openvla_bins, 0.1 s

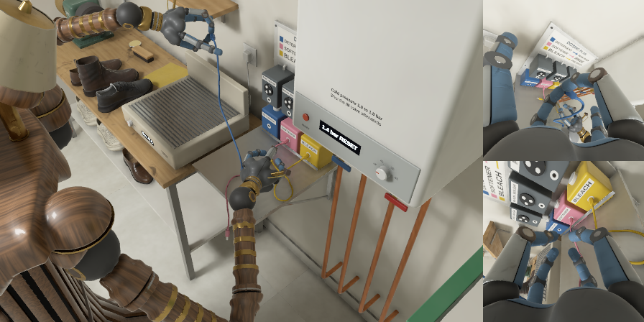R 102 -11 1592, 35 -46 82, -34 75 57, 36, tips 0 -28 179, 28 0 179, 0 28 179, -28 0 179. L -96 -432 1525, 93 11 35, 32 -72 -62, 0, tips 0 9 161, 115 0 178, 1 -10 161, -115 0 177. Base. Camera 2115, -4 -71 -70

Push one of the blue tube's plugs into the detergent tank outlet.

128 128 128 128 128 128 47 128 128 128 128 128 128 128 128 128 128 128 128 128 128 128 128 128 128 0 128 128 128 128 128 128 128 128 128 128 128 128 128 128 128
